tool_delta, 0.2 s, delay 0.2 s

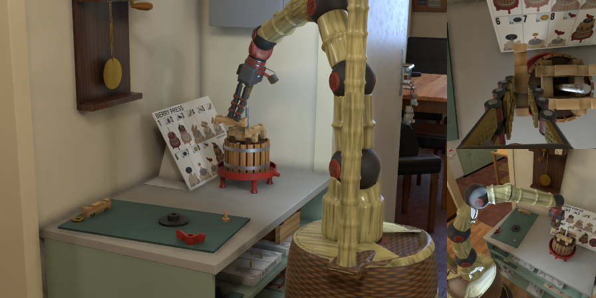R 48 439 2313, -31 93 17, 48 1 88, 19. Base. Camera 715, 0 24 97, 100 0 0

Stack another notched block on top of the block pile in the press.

R484550499498500501481 B500500500
